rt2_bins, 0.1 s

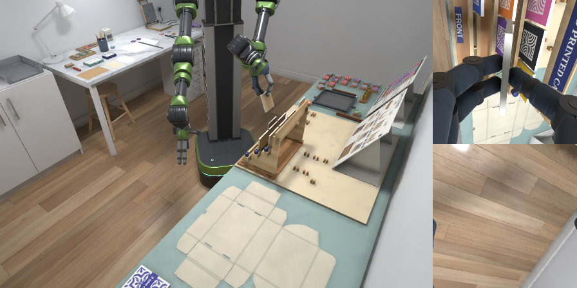R 692 -327 41, 19 -3 -98, 96 -22 19, 126, tips 0 -75 146, 12 74 147, -12 74 147. L 665 52 303, 30 23 -92, 65 66 38, 2, tips 0 10 145, 12 -9 147, -12 -8 147. Base. Camera 1759 -322 914, -78 11 -61, 16 99 -3

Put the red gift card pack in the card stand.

0 128 128 128 128 128 128 0 128 128 128 128 128 128 128 128 128 128 126 110 129 128 128 255 128 128 128 128 128 128 128 128 128 128 128 128
